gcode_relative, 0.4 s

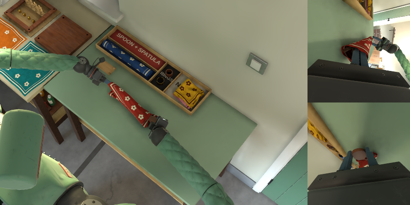R 665 -52 43, 49 49 -72, -81 -6 -58, 39. L 681 242 52, 20 -91 -36, -33 -41 85, 2. Base. Camera 16 -562 1809, 36 30 -88, 64 -77 0

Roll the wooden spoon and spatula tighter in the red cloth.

T1 G91 G1 X-5.5 Y0.5 Z-1.9 A0.5 B-4.4 C-0.2 S30.0
T2 G91 G1 X-7.3 Y-0.2 Z-1.6 A1.6 B-7.8 C-5.3 S0.1
